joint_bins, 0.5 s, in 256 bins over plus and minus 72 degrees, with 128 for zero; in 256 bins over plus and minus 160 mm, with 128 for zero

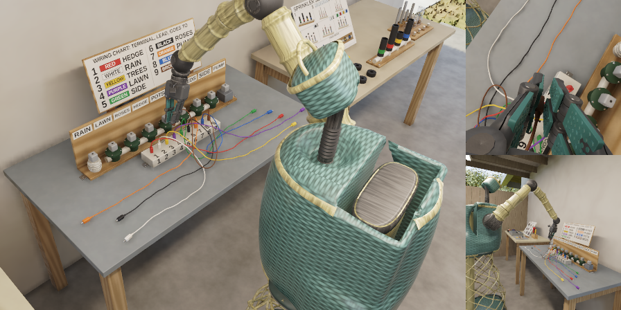R joints 141 2 -3 100 28 -49 59, 756 -181 236, -4 35 -93, 99 12 0, 12. Torso joints 681. Base. Camera -266 944 1355, 41 -64 -65, -82 -58 5

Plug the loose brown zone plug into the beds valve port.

122 123 112 114 115 125 131 0 128 128 128 128
